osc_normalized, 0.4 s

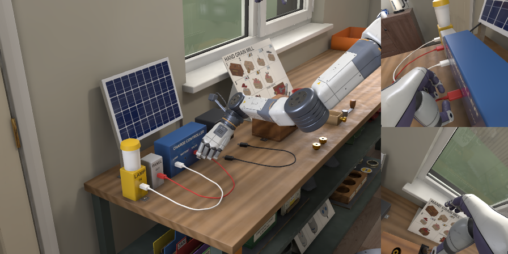R 593 61 511, 0 0 -100, 100 0 0, 96, tips 15 -12 123, 21 106 124, 4 106 125, -13 107 122, -28 104 102. L 570 489 38, 42 10 -90, 19 -98 -1, 8, tips 18 -31 106, 18 -63 108, 7 -43 74, -10 -40 66, -21 -39 59. Base. Camera -375 1526 751, 64 -66 -39, -73 -68 -4

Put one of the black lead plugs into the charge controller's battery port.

[0.000, 0.000, 0.000, 0.000, 0.000, 0.000, -1.00, 0.000, 0.000, 0.000, 0.000, 0.000, 0.000, 0.000, 0.000, 0.000, 0.000, 0.000, 0.000, 0.000, 0.000, 0.000, -0.183, -0.190, 0.134, -0.002, -0.020, 0.090, 0.85, 0.000, 0.000, 0.000, 0.000, 0.000, 0.000, 0.000, 0.000, 0.000, 0.000, 0.000, 0.000, 0.000, 0.000, 0.000, 0.000, 0.000, 0.000]
